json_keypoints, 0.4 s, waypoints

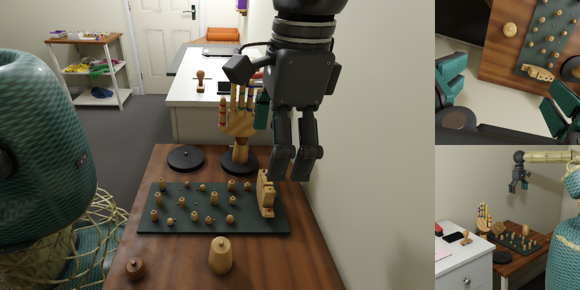R 687 -259 306, 0 0 -100, 0 100 0, 112. Base. Camera 593 -526 506, 2 81 -58, 100 -1 2
{"arm": {"points": [686.9, -259.0, 425.6, 686.9, -324.9, 305.5, 686.9, -192.9, 305.6]}, "base": [0.0, 0.0, 0.000]}

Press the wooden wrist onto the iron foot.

{"arm": {"points": [687.6, -259.9, 424.8, 687.6, -325.8, 304.8, 687.6, -193.8, 304.9]}, "base": [-13.2, 0.0, 0.000]}
